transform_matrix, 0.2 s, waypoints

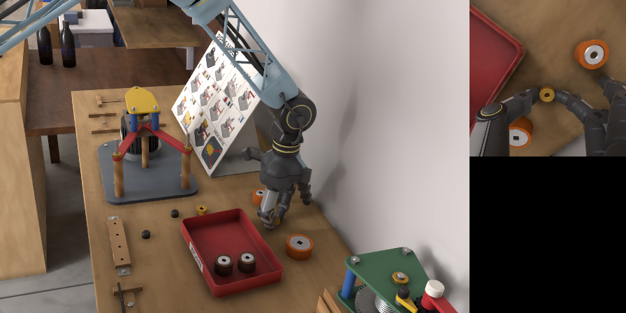R 655 -455 863, 0 0 -100, 100 1 0, 24, tips 0 -26 175, 30 93 176, 0 21 178, -30 107 171. Camera -220 -833 1572, 75 43 -51, 53 -84 7
matrix: -0.010 1.000 -0.004 0.655 1.000 0.010 -0.003 -0.455 -0.003 -0.004 -1.000 0.863; gripper: 0.024; thumb: 0.000 -0.026 0.175; index: 0.030 0.093 0.176; middle: 0.000 0.021 0.178; ring: -0.030 0.107 0.171

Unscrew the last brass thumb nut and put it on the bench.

matrix: -0.012 1.000 -0.005 0.655 1.000 0.012 -0.002 -0.454 -0.002 -0.005 -1.000 0.871; gripper: 0.036; thumb: 0.000 -0.034 0.175; index: 0.030 0.105 0.171; middle: 0.000 0.031 0.178; ring: -0.030 0.113 0.167
